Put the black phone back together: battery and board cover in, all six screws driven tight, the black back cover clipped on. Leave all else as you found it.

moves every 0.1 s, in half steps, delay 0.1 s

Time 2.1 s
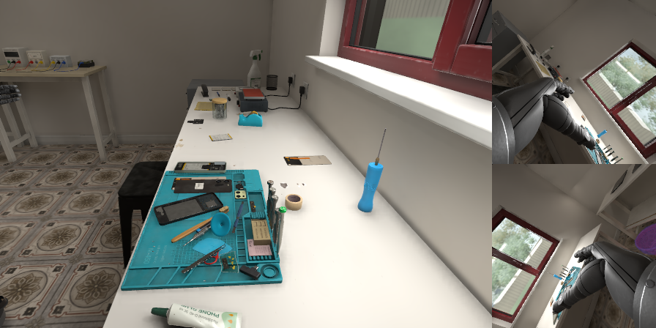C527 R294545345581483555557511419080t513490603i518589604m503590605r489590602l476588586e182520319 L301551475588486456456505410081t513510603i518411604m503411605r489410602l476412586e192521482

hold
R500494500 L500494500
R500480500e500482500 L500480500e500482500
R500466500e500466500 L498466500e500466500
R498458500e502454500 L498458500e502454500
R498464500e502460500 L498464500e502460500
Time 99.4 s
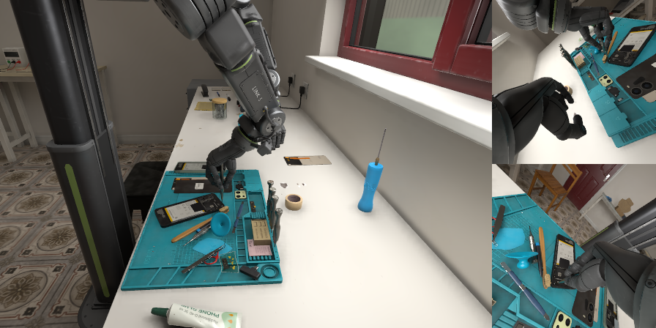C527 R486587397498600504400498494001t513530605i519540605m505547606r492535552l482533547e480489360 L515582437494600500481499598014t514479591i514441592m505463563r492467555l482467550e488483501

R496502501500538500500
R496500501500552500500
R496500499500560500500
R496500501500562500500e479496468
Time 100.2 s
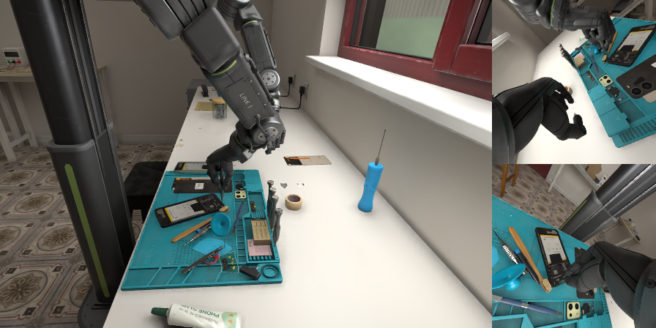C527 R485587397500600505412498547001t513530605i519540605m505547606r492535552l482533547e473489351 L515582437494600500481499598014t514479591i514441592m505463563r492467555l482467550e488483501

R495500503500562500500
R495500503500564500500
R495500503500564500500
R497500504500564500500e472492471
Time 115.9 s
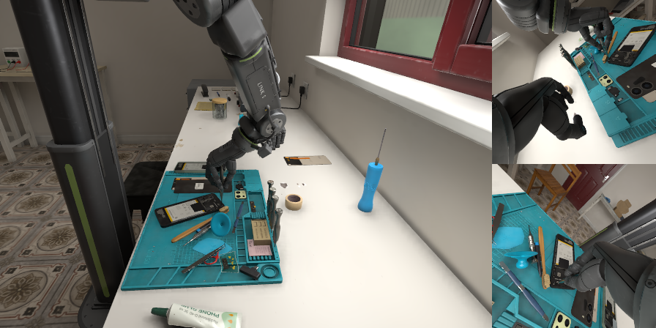C527 R486587397497600506400497494001t513530605i519540605m505547606r492535552l482533547e485485363 L515582437494600500481499598014t514479591i514441592m505463563r492467555l482467550e488483501

hold
R500496500
hold
hold
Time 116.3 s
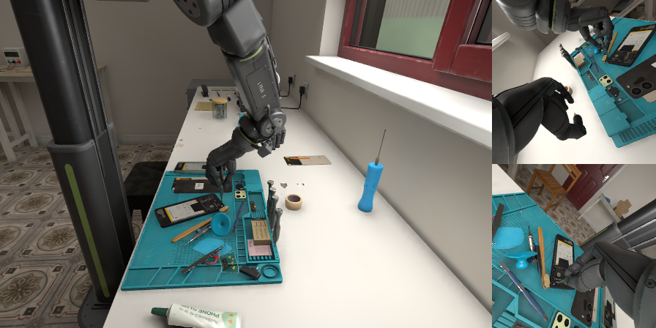C527 R486587396497600506400497494001t513530605i519540605m505547606r492535552l482533547e485484363 L515582437494600500481499598014t514479591i514441592m505463563r492467555l482467550e488483501

hold
R498496502
R498494502
R498490502
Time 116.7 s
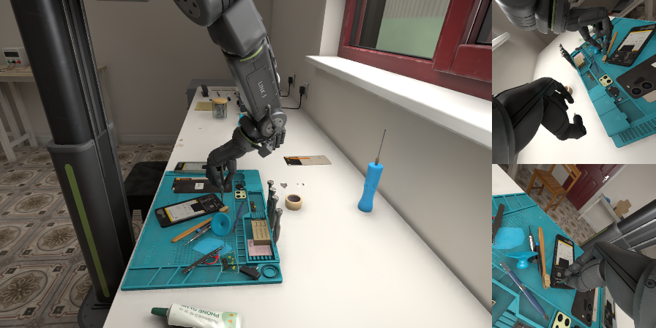C527 R486586396497600506400497494001t513530605i519540605m505547606r492535552l482533547e485484362 L515582437494600500481499598014t514479591i514441592m505463563r492467555l482467550e488483501

R498490502
R498492502
hold
hold
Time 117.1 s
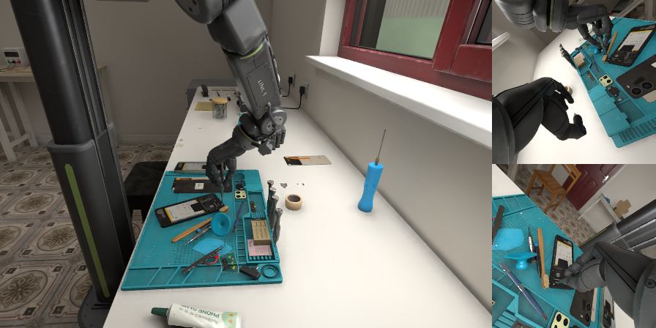C527 R486585396497600506400497494001t513530605i519540605m505547606r492535552l482533547e485484362 L515582437494600500481499598014t514479591i514441592m505463563r492467555l482467550e488483501

hold
hold
hold
hold
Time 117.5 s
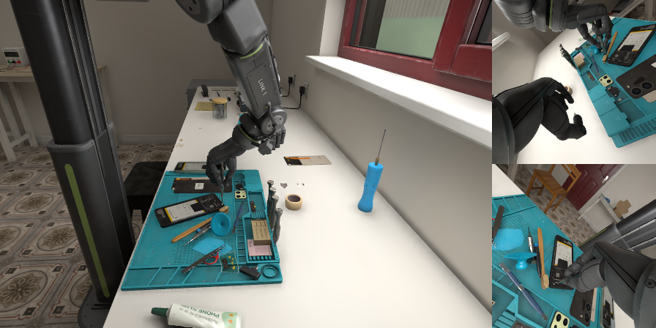C527 R486585396497600506400497494001t513530605i519540605m505547606r492535552l482533547e485484362 L515582437494600500481499598014t514479591i514441592m505463563r492467555l482467550e488483501

hold
R498500502
R498502502
R498504502
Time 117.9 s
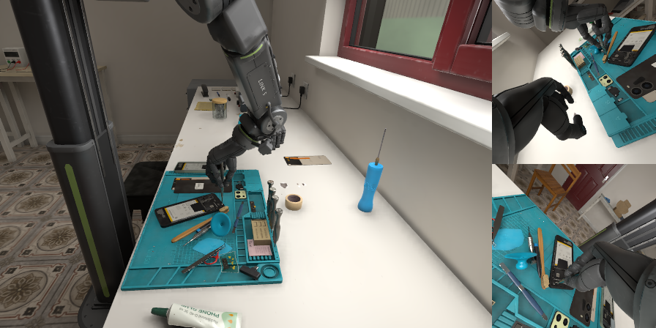C527 R486585396497600506400497494001t513530605i519540605m505547606r492535552l482533547e485484362 L515582437494600500481499598014t514479591i514441592m505463563r492467555l482467550e488483501

hold
hold
hold
hold
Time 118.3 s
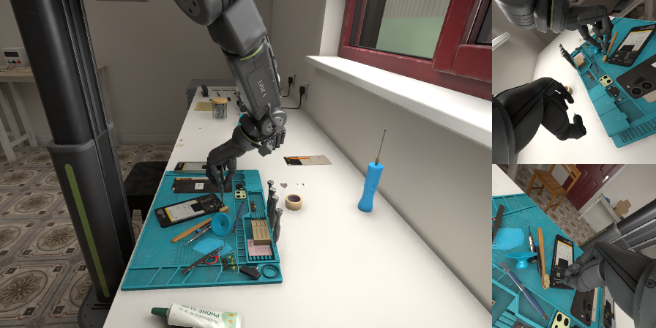C527 R486586396497600506400497494001t513530605i519540605m505547606r492535552l482533547e485484362 L515582437494600500481499598014t514479591i514441592m505463563r492467555l482467550e488483501

hold
hold
hold
hold
hold
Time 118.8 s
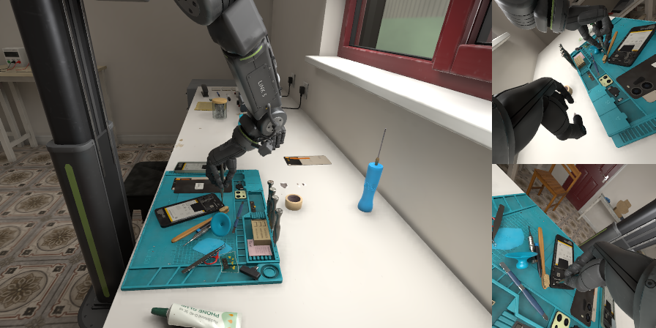C527 R486586396497600506400497494001t513530605i519540605m505547606r492535552l482533547e485484362 L515582437494600500481499598014t514479591i514441592m505463563r492467555l482467550e488483501

R498500502
hold
R498502502
hold
hold
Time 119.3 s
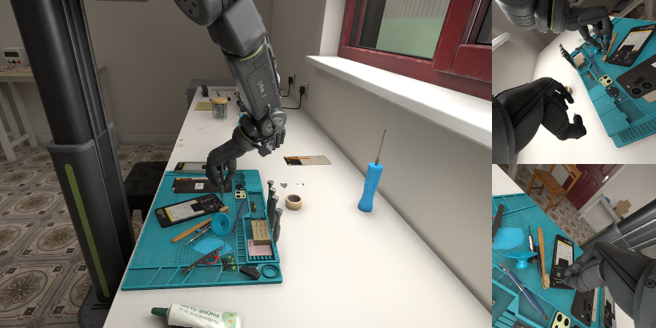C527 R486586396497600506400497494001t513530605i519540605m505547606r492535552l482533547e485484362 L515582437494600500481499598014t514479591i514441592m505463563r492467555l482467550e488483501

R498500502
R498502502
hold
hold
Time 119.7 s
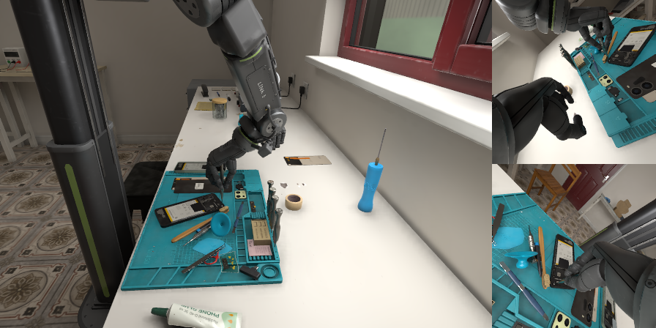C527 R486587397497600506400497494001t513530605i519540605m505547606r492535552l482533547e485485363 L515582437494600500481499598014t514479591i514441592m505463563r492467555l482467550e488483501

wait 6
R498500502
R498502502500504500500
R496502501500520500500e497502495
R496502501500538500500
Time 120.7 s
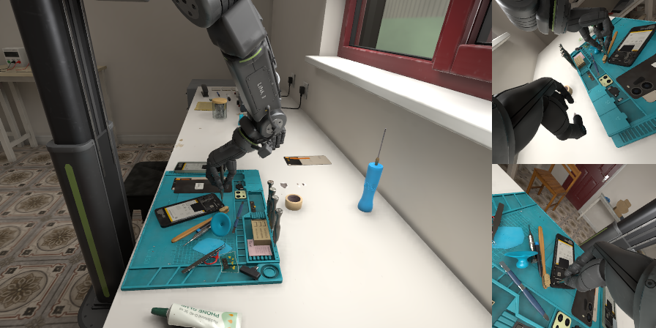C527 R486587397497600507400497497001t513530605i519540605m505547606r492535552l482533547e484485362 L515582437494600500481499598014t514479591i514441592m505463563r492467555l482467550e488483501

R494500501500552500500
R494500501500560500500
R494500499500562500500
R494500501500562500500e473502463
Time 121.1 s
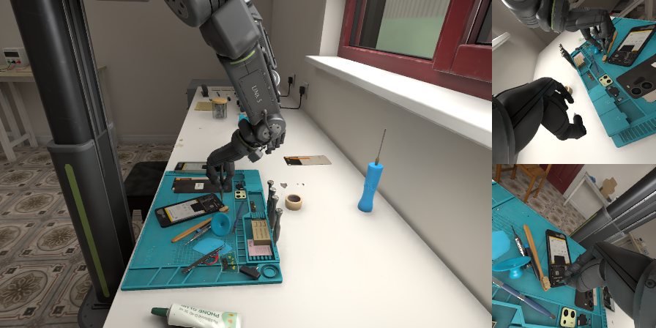C527 R485587397499600507404497527001t513530605i519540605m505547605r492535552l482533547e481485357 L515582437494600500481499598014t514479591i514441592m505463563r492467555l482467550e488483501

R496500501502562500500t499504499m500498500
R493500503502564500500
R495500503500564500500
R495500503500564500500e469496465
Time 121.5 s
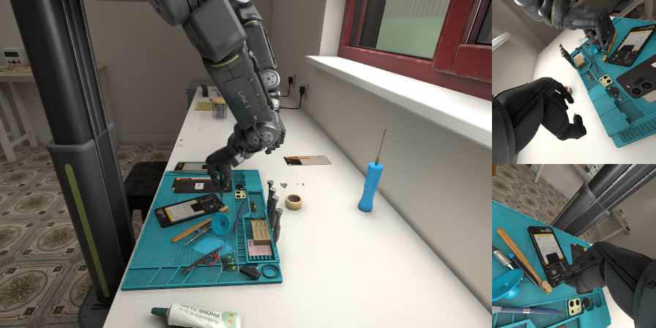C527 R485587397501600507419497558001t512530605i519540605m505547606r492535552l482533547e476485351 L515582437494600500481499598014t514479591i514441592m505463563r492467555l482467550e488483501

R495500503500562500500
R495500503500562500500
R493500505500562500500
R495500503500564498500
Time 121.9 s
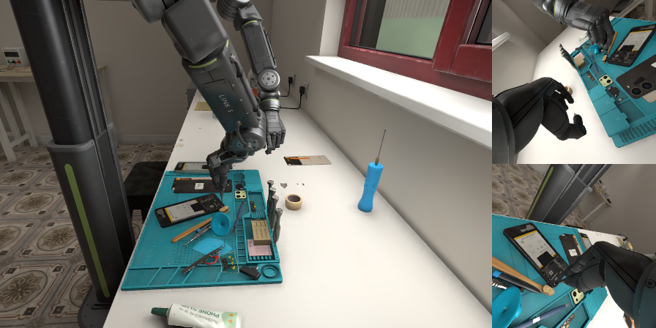C527 R484587397503600506443497582001t512530605i519540605m505547606r492535552l482533547e471484345 L515582437494600500481499598014t514479591i514441592m505463563r492467555l482467550e488483501

R495500505500564498500e468496471
R495500505500562498500
R495500505500562500500
R497500504500562500500
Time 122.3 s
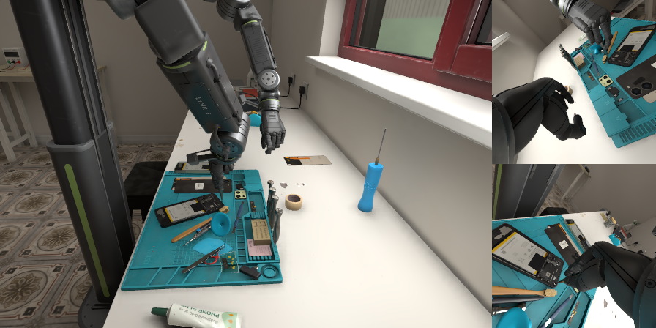C527 R484587398506600504475497597001t512530605i519540605m505547606r492535552l482533547e465483340 L515582437494600500481499598014t514479591i514441592m505463563r492467555l482467550e488483501

R497498506500564500500
R497498506500564500500
R497500506500564500500
R499500504500562498500
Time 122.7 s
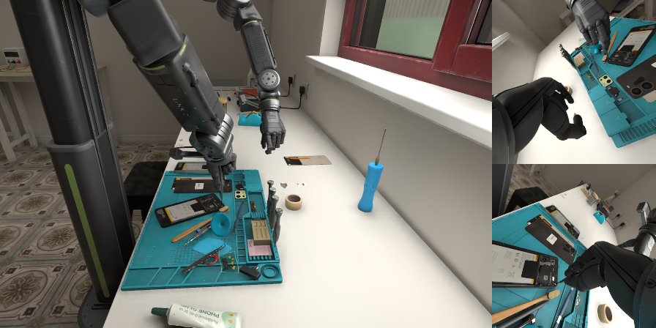C527 R484587398507600502510497599001t512530605i519540605m505547606r492535552l482533547e461483337 L515582437494600500481499598014t514479591i514441592m505463563r492467555l482467550e488483501

R499500506500562498500
R499498506500562498500m500497498
R499498506500562500500
R499500506500562500500
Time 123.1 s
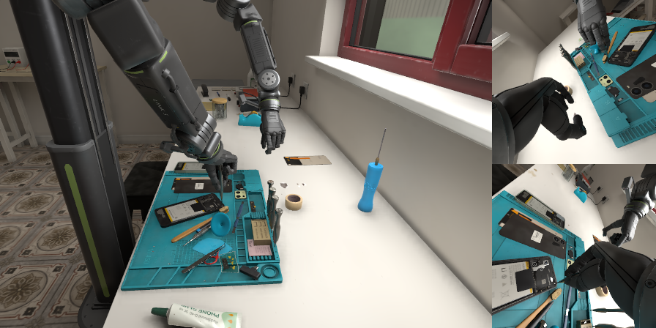C527 R484587398507600500543497590001t512530605i519540605m505547606r492535552l482533547e457484336 L515582437494600500481499598014t514479591i514441592m505463563r492467555l482467550e488483501

R499500506500562498500e476520500
R499500504500562498500
R499500504500562500500
R499500504500562500500
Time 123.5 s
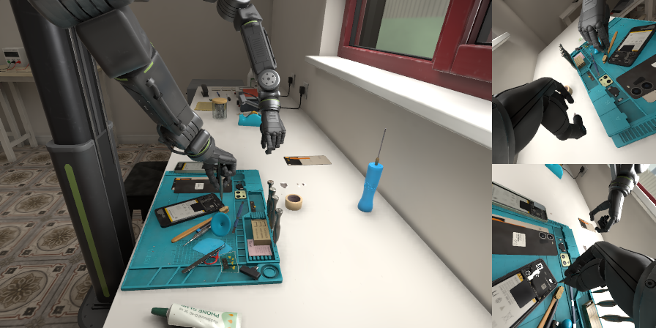C527 R485587399507600497571497570001t512530605i519540605m505547606r492535552l482533547e453487336 L515582437494600500481499598014t514479591i514441592m505463563r492467555l482467550e488483501

R501500504500562500500
R499500504500562500500
R501498504500562498500e477534517
R502500502498562500500
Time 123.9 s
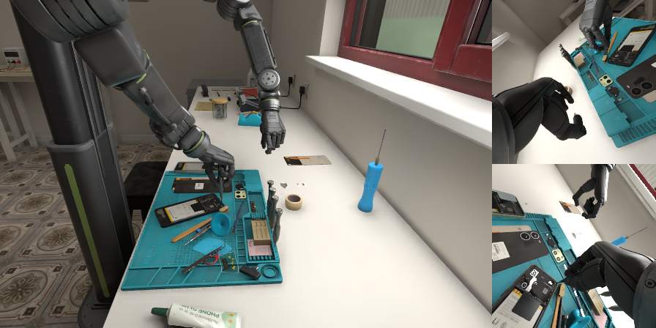C527 R485587399505600496591497541001t512530605i519540605m505547606r492535552l482533547e451492338 L515582437494600500481499598014t514479591i514441592m505463563r492467555l482467550e488483501

R499500504498562500500
R502500502498562500500
R502500502498562500500
R502500502500562500500
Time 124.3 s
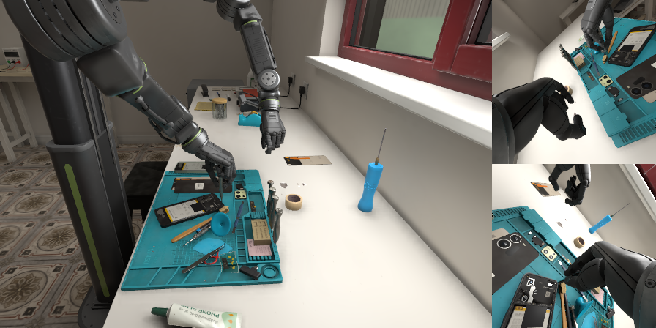C527 R486587399503600494600497508001t512530605i519540605m505547606r492535552l482533547e448497342 L515582437494600500481499598014t514479591i514441592m505463563r492467555l482467550e488483501

R502498502500562500500
R502498502500560498500e477540533
R500500500498544498500
hold
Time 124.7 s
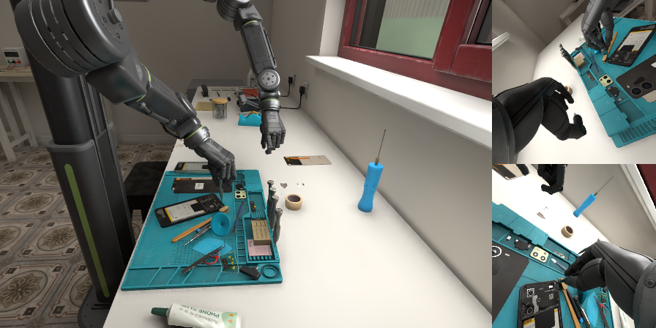C527 R486587399501600493597497475001t512530605i519540605m505547606r492535552l482533547e446503347 L515582437494600500481499598014t514479591i514441592m505463563r492467555l482467550e488483501

R498500502
hold
hold
R500496502e492502499
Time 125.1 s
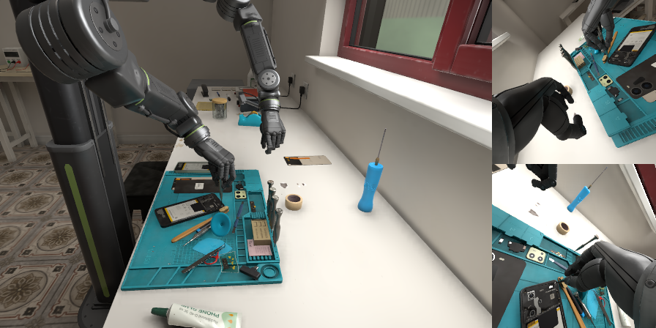C527 R486587399501600492596496471001t512530605i519540605m505547606r492535552l482533547e445504348 L515582437494600500481499598014t514479591i514441592m505463563r492467555l482467550e488483501

R498492502e488500498
R498488502e490500496
R498486502500496500500e495494493
R498488502500482500500
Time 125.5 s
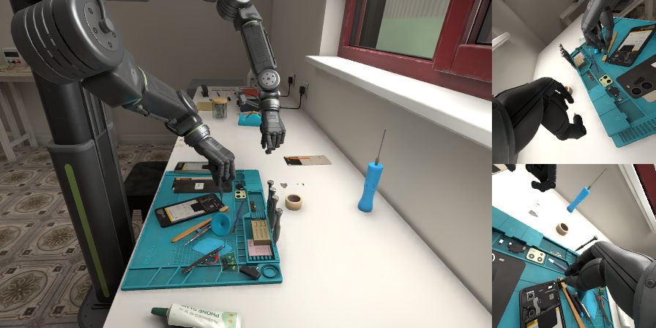C527 R486586399501600492596497472001t512530605i519540605m505547606r492535552l482533547e443504347 L515582437494600500481499598014t514479591i514441592m505463563r492467555l482467550e488483501

R498492502500466500500
R496496501500452500500
R494498501500442500500t501504499
R494500501500432500500
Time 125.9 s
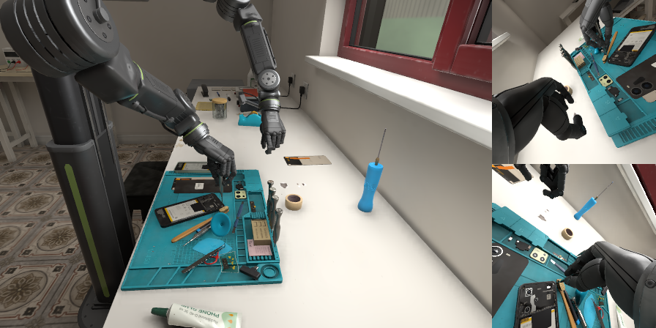C527 R486585400503600493600497494001t512530605i519540605m505547606r492535552l482533547e444500343 L515582437494600500481499598014t514479591i514441592m505463563r492467555l482467550e488483501

R494500499500424500500
R494500499500416500500
R492498499500406500500
R490498498500396500500
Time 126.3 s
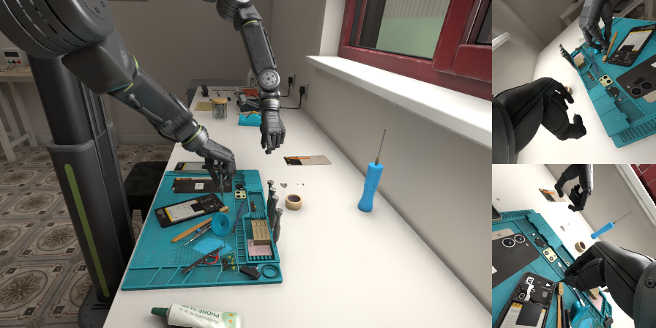C527 R485585399506600494593497538001t513530605i519540605m505547606r492535552l482533547e446493338 L515582437494600500481499598014t514479591i514441592m505463563r492467555l482467550e488483501

R490498496500386500500
R492498497502378500500e561446487
R495498495502372500500e577448502
R495498491500366502500
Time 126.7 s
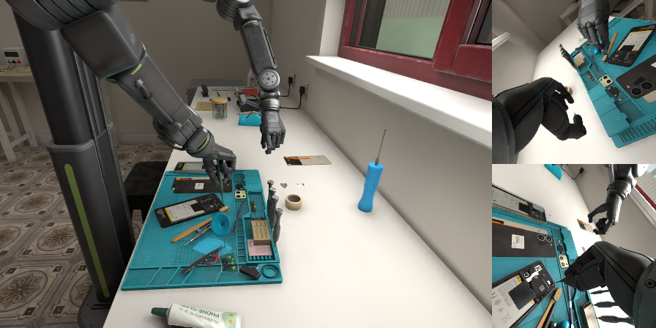C527 R484585400509600500551495586001t513530605i519540605m505547606r492535552l482533547e454485335 L515582437495600500481499598014t514479591i514441592m505463563r492467555l482467550e488483501

R496500487498362502500e573474524
R496502485496362501500e569490535
R500500488498364502500e570500545
R501498492498368502500e572504556
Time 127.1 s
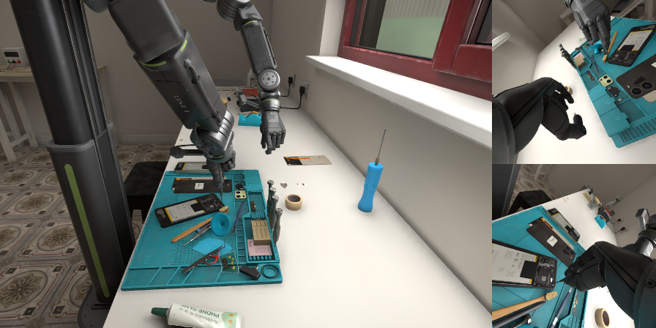C527 R484586398507600505478497597001t513530605i519540605m505547606r492535552l482533547e465482339 L515582437494600500481499598014t514479591i514441592m505463563r492467555l482467550e488483501

R503498492498374502500e571508564
R505498495498382502500e568508567
R507498497498390502500t499503499
R506498499498400502500
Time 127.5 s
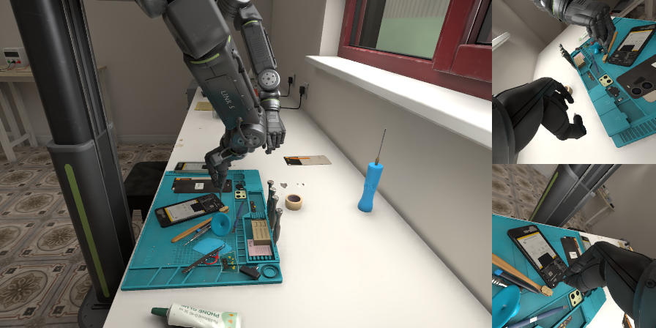C527 R484586397502600508422497562001t513530605i519540605m505547606r492535552l482533547e475483348 L515582437494600500481499598014t514479591i514441592m505463563r492467555l482467550e488483501

R506498501500410500500
R506498501500420500500e542502557
R504498503498428500500
R504498503498436500500
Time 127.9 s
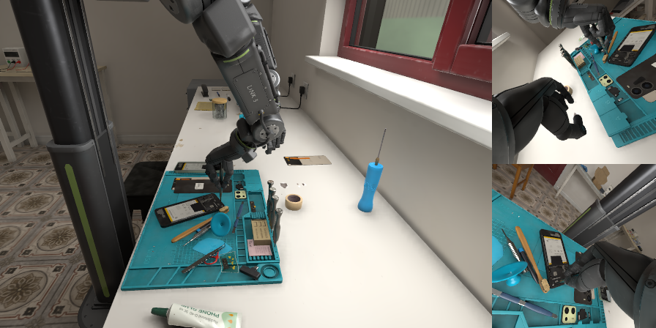C527 R485586396498600508402497520001t513530605i519540605m505547606r492535552l482533547e482484357 L515582437494600500481499598014t514479591i514441592m505463563r492467555l482467550e488483501

R502498502498444500500
R502498502500462500500
hold
R498498502500492500500
